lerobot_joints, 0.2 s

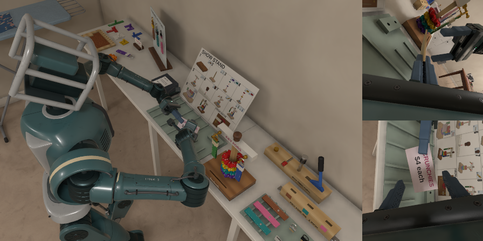R joints 79 21 -106 95 -132 24 -31, 494 94 911, 35 69 -63, 60 35 72, 78. L joints 53 58 -86 84 -7 41 -75, 492 177 890, 30 -92 -26, -65 -39 65, 3. Torso joints 429. Base. Camera 146 -750 1932, 24 65 -72, 94 -35 -1
{"right_j1.pos": 79.0, "right_j2.pos": 21.0, "right_j3.pos": -106.1, "right_j4.pos": 94.9, "right_j5.pos": -131.8, "right_j6.pos": 23.9, "right_j7.pos": -31.5, "right_grip.pos": 71, "left_j1.pos": 53.0, "left_j2.pos": 57.7, "left_j3.pos": -86.0, "left_j4.pos": 83.5, "left_j5.pos": -7.5, "left_j6.pos": 41.5, "left_j7.pos": -74.6, "left_grip.pos": 3, "t1.pos": 428.8, "forward.pos": 0.0, "left.pos": 0.0, "turn_left.pos": 0.0}

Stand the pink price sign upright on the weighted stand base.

{"right_j1.pos": 77.2, "right_j2.pos": 24.9, "right_j3.pos": -104.1, "right_j4.pos": 99.8, "right_j5.pos": -133.3, "right_j6.pos": 27.2, "right_j7.pos": -27.9, "right_grip.pos": 71, "left_j1.pos": 53.0, "left_j2.pos": 57.8, "left_j3.pos": -86.0, "left_j4.pos": 83.7, "left_j5.pos": -7.5, "left_j6.pos": 41.4, "left_j7.pos": -74.6, "left_grip.pos": 0, "t1.pos": 428.8, "forward.pos": -0.1, "left.pos": -0.2, "turn_left.pos": 0.0}
